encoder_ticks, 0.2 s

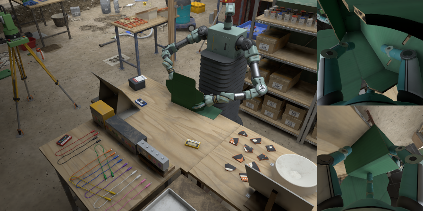R joints 47 46 -57 104 105 -68 -49, 486 -113 854, 14 68 -72, -39 70 60, 97, tips 0 -56 146, 50 28 147, -50 27 147. L joints 28 41 -46 97 103 -41 -14, 523 95 824, 40 -82 -42, -54 16 -82, 81, tips 0 37 146, 42 -24 146, -54 -27 147. Torso joints 362. Base. Camera 1852 1064 2030, -55 -58 -60, -71 71 -4
2579,2573,1396,3234,3244,1274,1492,97,0,-56,146,50,28,147,-50,27,147,2371,2519,1530,3152,3219,1582,1885,81,0,37,146,42,-24,146,-54,-27,147,362,0,0,2048

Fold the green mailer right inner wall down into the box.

2642,2532,1350,3189,3286,1182,1501,82,0,-57,147,44,24,147,-49,27,147,2342,2499,1556,3115,3284,1573,1769,83,0,49,147,42,-24,146,-44,-25,147,362,0,0,2048
